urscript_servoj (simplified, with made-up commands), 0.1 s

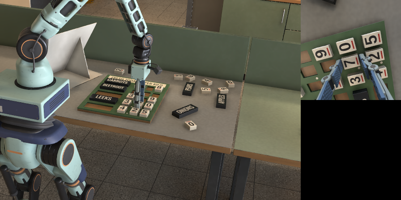R joints 64 37 18 117 -21 30 -122, 309 -327 39, 0 0 -100, -100 -1 0, 49. Torso joints 384. Base. Camera -1235 -748 850, 87 21 -45, 26 -96 6
servoj([1.1216, 0.6432, 0.3063, 2.0356, -0.3668, 0.5182, -2.1317])
rq_move(165)
set_torso([0.384])
set_base([0.000, 0.000, 0.0000])

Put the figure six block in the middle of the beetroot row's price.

servoj([1.1237, 0.6387, 0.3089, 2.0358, -0.3645, 0.5229, -2.1335])
rq_move(149)
set_base([0.000, 0.000, 0.0001])
